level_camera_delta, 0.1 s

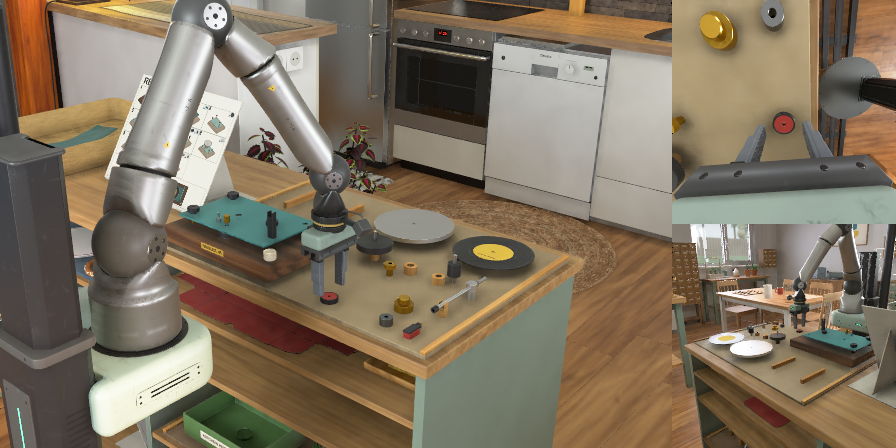R -6 738 1478, 0 100 0, -66 0 -75, 52. Base. Camera 784, 0 38 92, 100 -1 0

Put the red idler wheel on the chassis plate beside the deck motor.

R501517500500500500500 B500500500
